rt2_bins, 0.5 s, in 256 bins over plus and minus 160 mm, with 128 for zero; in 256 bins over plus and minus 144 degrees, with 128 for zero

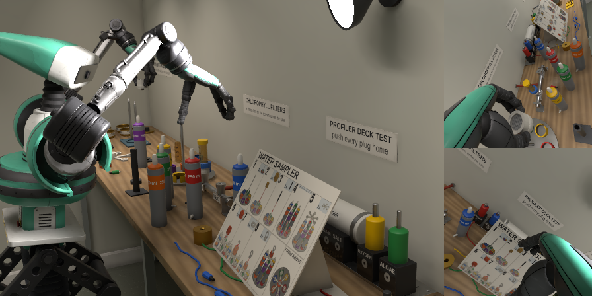R 354 -297 387, 0 0 -100, 100 0 0, 96, tips 15 -12 123, 21 106 124, 4 106 125, -13 107 122, -28 104 102. L 412 432 401, 0 1 -100, -59 81 1, 30, tips 15 -23 124, 24 -67 125, 6 -69 125, -10 -43 56, -22 -42 51. Base. Camera -139 -1523 623, 39 89 -23, 91 -41 -4

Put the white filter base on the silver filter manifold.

0 128 128 128 128 128 128 0 128 128 128 128 128 128 128 128 128 128 128 128 128 128 128 163 42 129 128 128 129 213 128 128 128 128 128 128 128 128 128 128 128 128 128 128 128 128 128 128
